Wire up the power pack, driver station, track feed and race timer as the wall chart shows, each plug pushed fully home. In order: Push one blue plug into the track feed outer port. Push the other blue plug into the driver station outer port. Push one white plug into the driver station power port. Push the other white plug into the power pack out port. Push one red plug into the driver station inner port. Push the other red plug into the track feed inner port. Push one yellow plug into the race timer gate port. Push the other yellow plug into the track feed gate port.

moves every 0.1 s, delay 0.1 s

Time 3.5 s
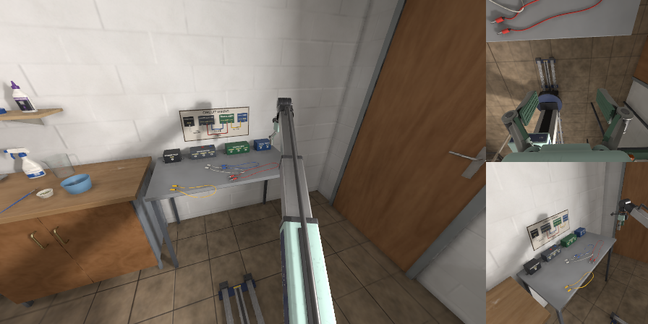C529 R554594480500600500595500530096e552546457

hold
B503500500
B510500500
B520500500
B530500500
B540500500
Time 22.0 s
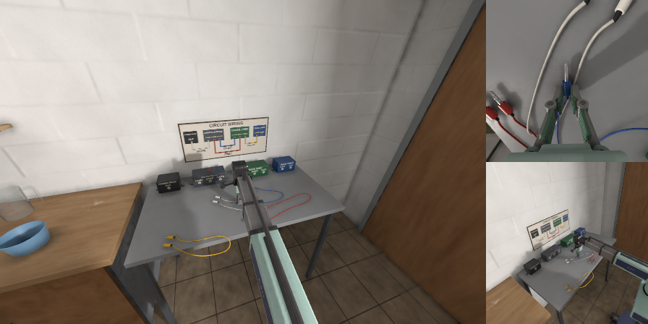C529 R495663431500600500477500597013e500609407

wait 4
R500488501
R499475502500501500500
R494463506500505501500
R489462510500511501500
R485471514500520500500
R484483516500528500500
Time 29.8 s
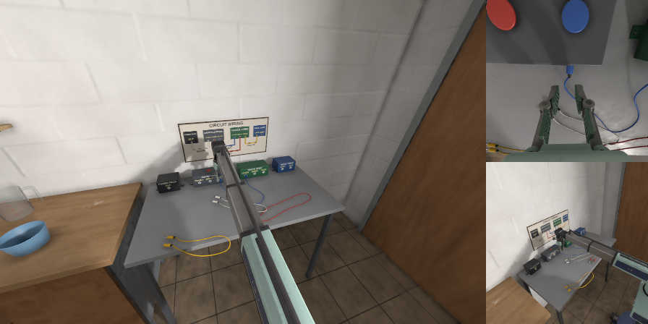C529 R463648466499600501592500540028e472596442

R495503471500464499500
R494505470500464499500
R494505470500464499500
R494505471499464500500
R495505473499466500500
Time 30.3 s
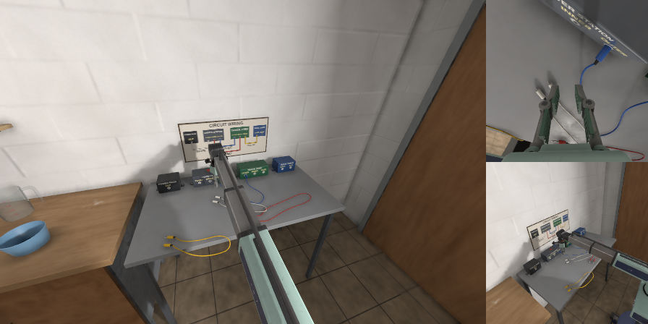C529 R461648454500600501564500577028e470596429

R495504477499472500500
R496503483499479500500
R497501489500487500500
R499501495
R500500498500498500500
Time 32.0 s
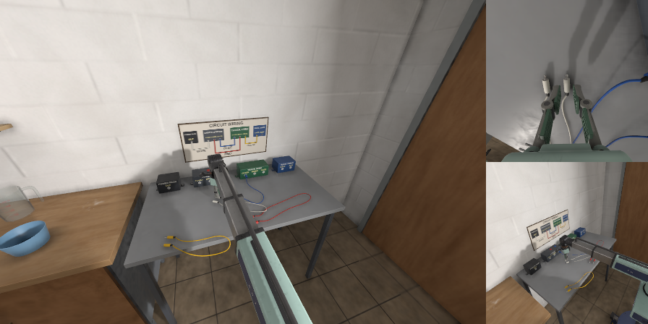C529 R462661442500600500524500597022e471607419

hold
hold
hold
R500500500500500500478
hold
hold
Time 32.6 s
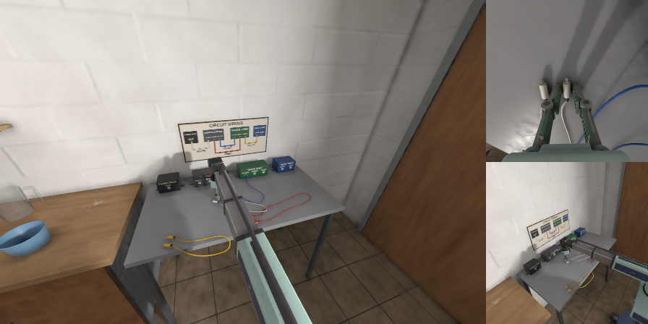C529 R462664442500600500524500597022e471610419

hold
hold
hold
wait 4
R500488500
R498476501500501500500
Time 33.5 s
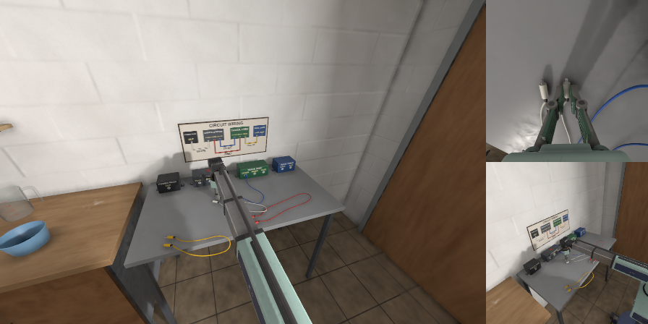C529 R462664442500600500524500597011e471610419

R492464503500504500500
R485462505500509500500
R479470508500518500500
R476481509500526500500
R473493511500531501500
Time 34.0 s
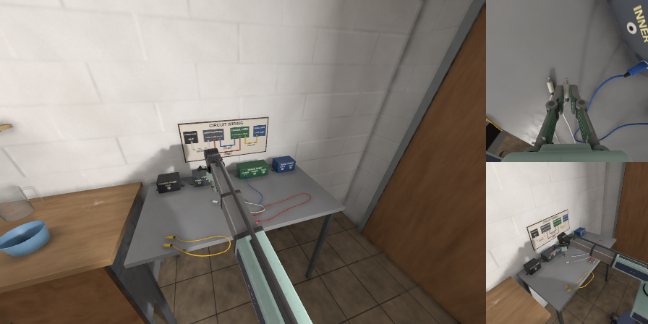C529 R457651444500600501537500593011e467599420

R470499511501533501500
R468502512501533501500
R468503512501534501500
R470504513501534501500
R472505513501533501500
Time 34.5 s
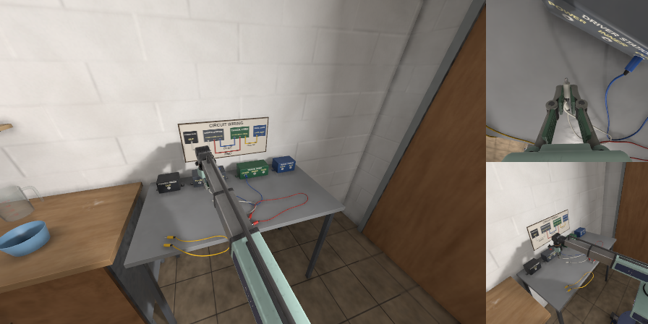C529 R444650449499600502576499565011e456597425

R476505513501531501500
R479506513501527501500
R480509516501518501500
R479513520500509501500
R483515521
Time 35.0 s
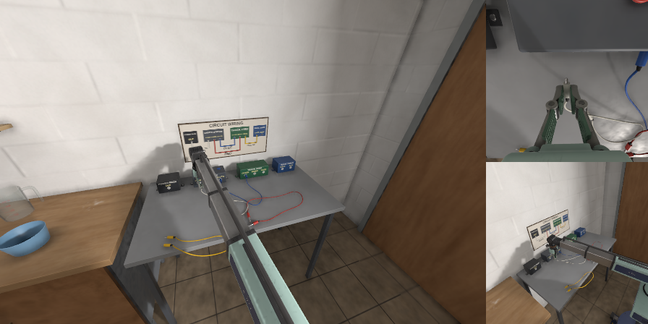C529 R434653454499600503595500531011e447599430

R488513518
R494508510
hold
R500501501
hold
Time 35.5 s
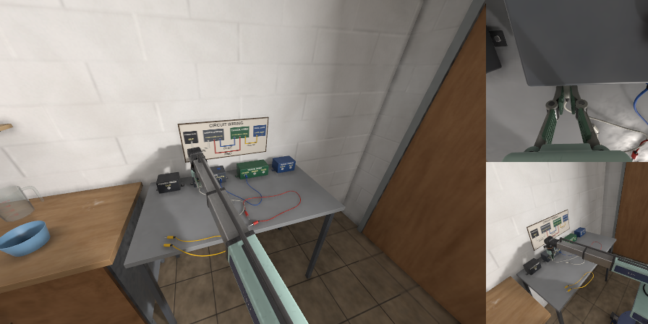C529 R430657460499600503595500530011e442603437

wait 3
R500500501
R499500504500501499500
R499500506
R498500507
R499500507
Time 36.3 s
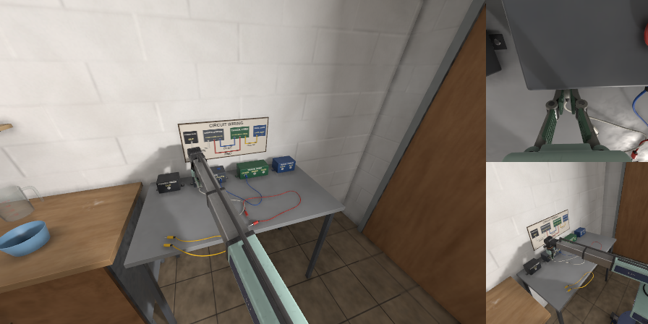C529 R430657461499600503596500529011e442603438

R499500507
R498500507
R498500506
R498500508
R498500508
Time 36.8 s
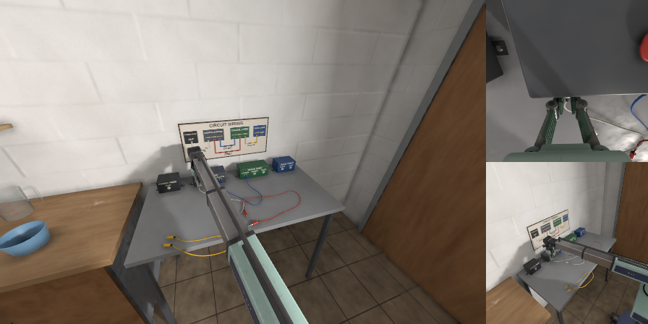C529 R429657464500600502596500529011e441603440

R497500510
R497500511
R497501511502500501500
hold
R499501506
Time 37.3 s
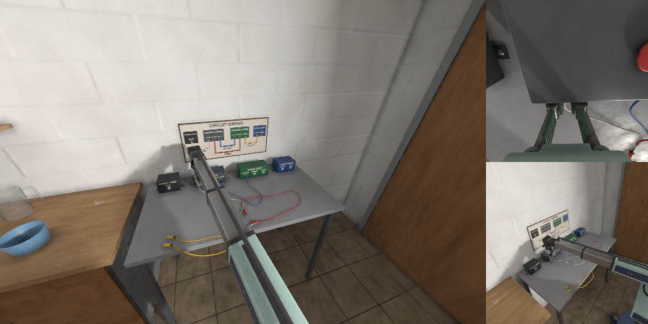C529 R428657466500600501596500529011e440603443

R499501504
R500501502
R501500499
R501500498
hold
hold
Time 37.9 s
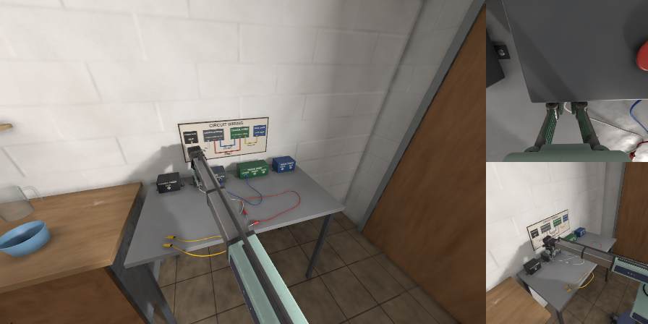C529 R428657465499600503596500530011e441603441

R501500499500500499517
hold
hold
hold
hold
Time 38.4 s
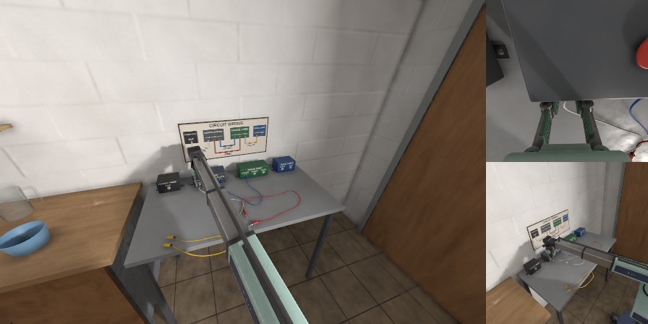C529 R429657465500600503596499530028e440603441

hold
R501494496
R503484489
R509475480500497500500
R516473472500490500500
R523479467499481500500
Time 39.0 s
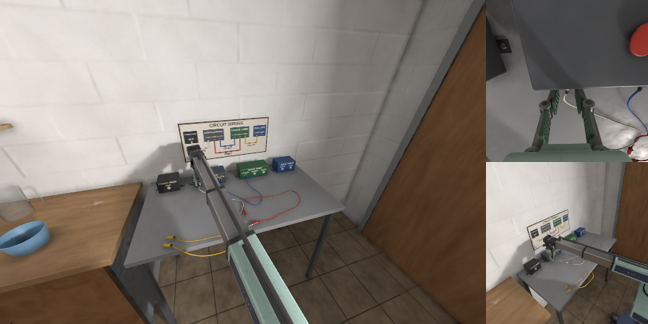C529 R430653462500600503595499530028e441600438

R527489467499473500500
R530497468499468499500
R531503469499465499500
R532505469499464499500
R533505469499464499500
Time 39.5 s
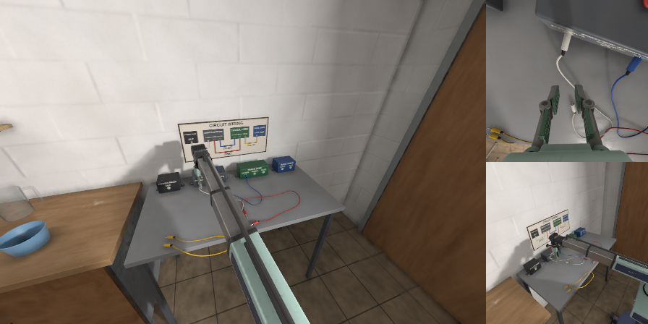C529 R441648448499600502577499563028e452596425

R532504470499466499500
R529504471499468499500
R524503476499473499500
R518503482499480499500
R511501490499488499500
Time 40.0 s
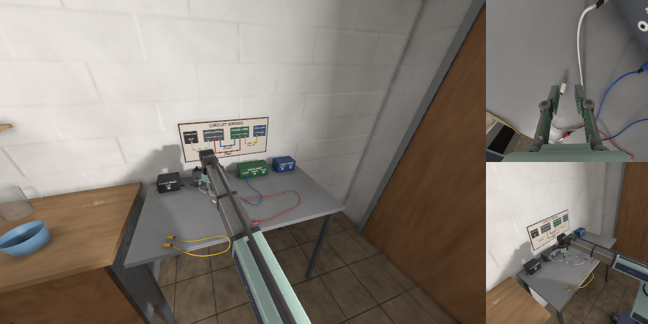C529 R454650436499600501538499592028e465598413

R506501495
R502500499
hold
hold
hold
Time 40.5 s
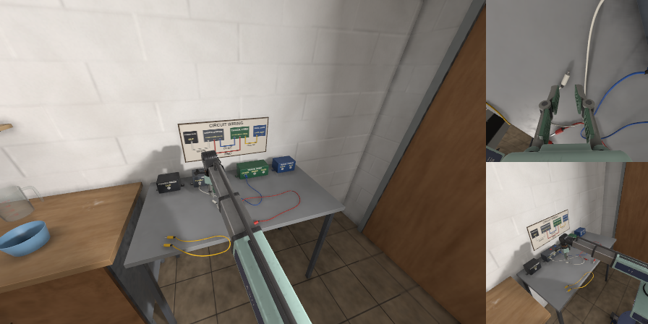C529 R457650433500600500528500596028e467598411

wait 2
R500502499500504500500
R501505499500508500497
R501508498500514500500
R501510498500517500500
R501511497500520500500
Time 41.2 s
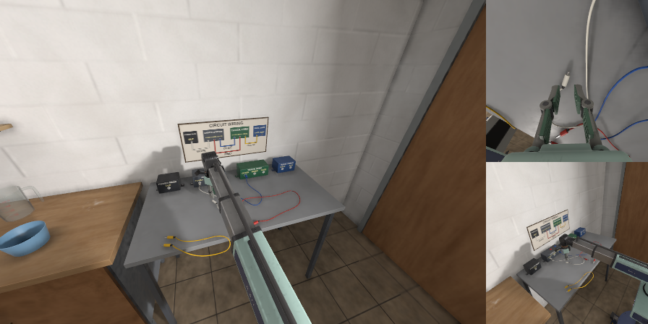C529 R457652433500600500538500592025e467599411

R501511497500521500500
R501510497500520500500
R501510498500518500500
R501514499501512500497
R501519499501507500500
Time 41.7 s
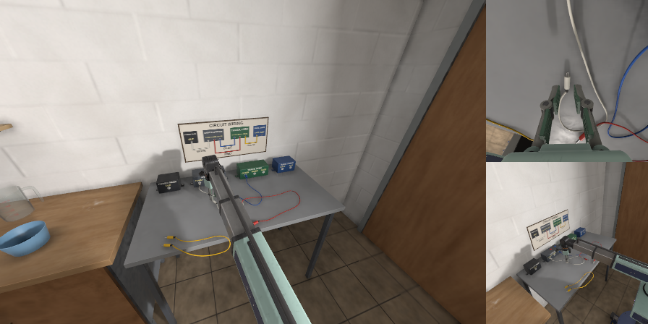C529 R458657432500600500563500578025e468603409

R501521499
R501519499
R500512500
hold
hold
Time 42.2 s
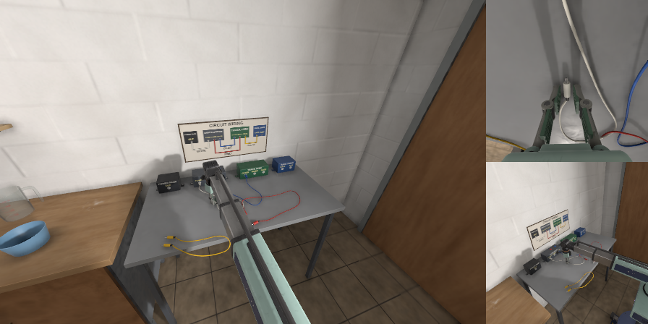C529 R458664431500600501566499575022e468610408

hold
R500500500500500500478
hold
hold
hold
hold
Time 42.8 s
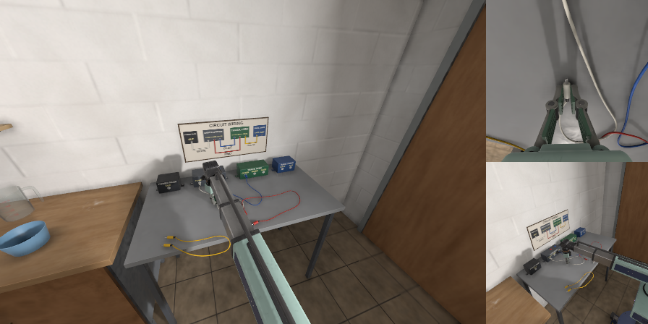C529 R458664431500600501566499575011e468610408

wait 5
R500486500
R499471500
R491453501500502501500
R480447502500504501500
R460459504500509500500
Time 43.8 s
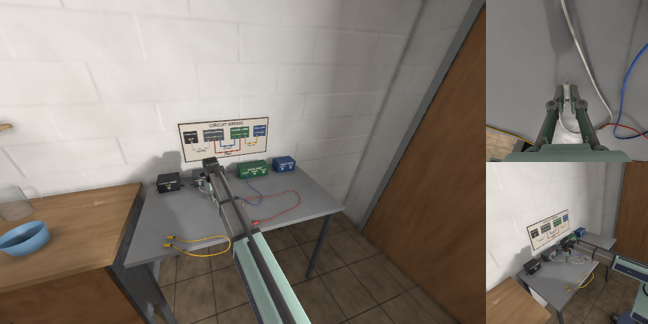C529 R457656431500600501566499575010e467603409

R443478506500513500500
R430496508500516500500
R426505509500516501500
R425507508501516501500
R425507508501516501500
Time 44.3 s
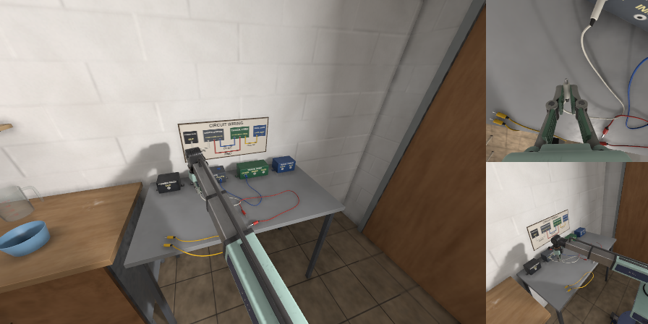C529 R434646434500600501579499562010e447594412

R425507508501517501500
R426508508501517501500
R429510510501517501500
R434511512501516501500
R445513516501512501500
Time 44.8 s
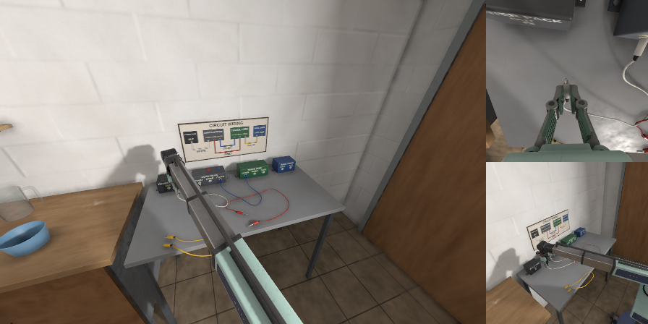C529 R405649437500600502590499543010e417597416

R458516519500507501500
R473516519500503501500
R485514518
R493509511
hold
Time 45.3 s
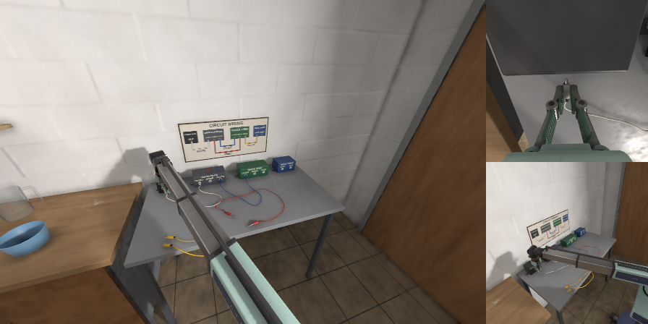C529 R385656444499600503595500530010e401602424

hold
hold
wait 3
R500500502
R500500504500501500500
R500500506
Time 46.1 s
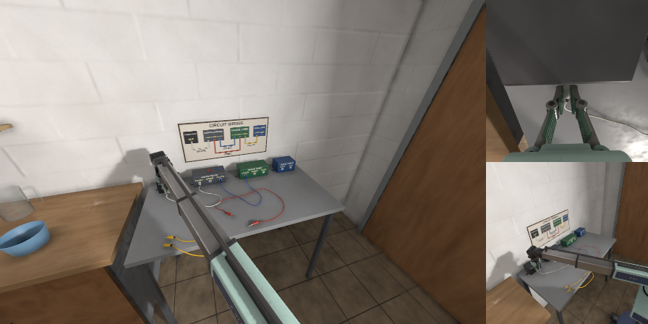C529 R384657446499600503595500530010e401603425

R499500506
R499500506
R498500506
R498500506
R498500506
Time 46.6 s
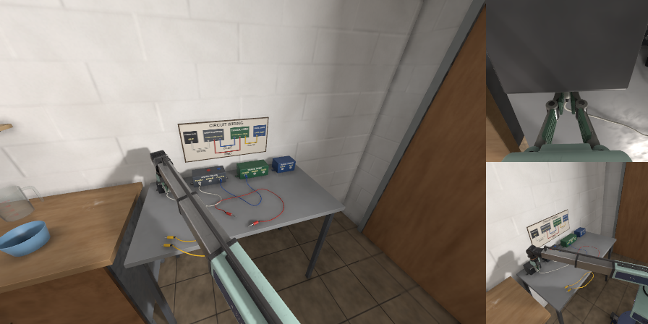C529 R384657448499600503596500529010e400603427

R498500506
R498499507
R498499508
R498499508
R497500509
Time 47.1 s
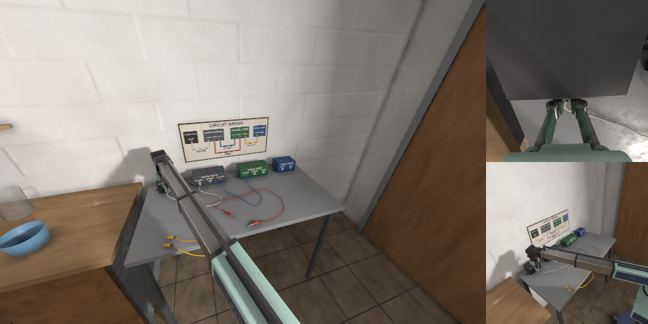C529 R383657450499600502596500529010e399603430

R497500510
R497500511
hold
R498500506
R499500504
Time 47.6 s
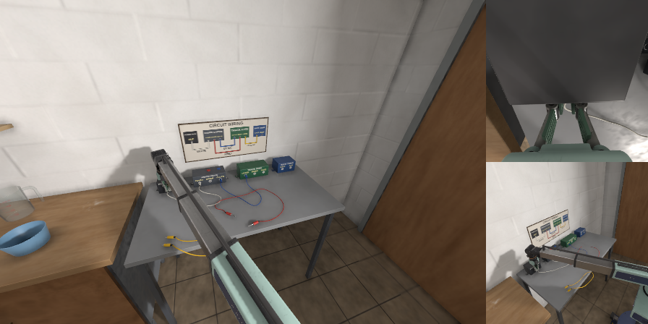C529 R383657452500600501596500529010e399603432

R500500501
R500500499
R501500498
hold
hold
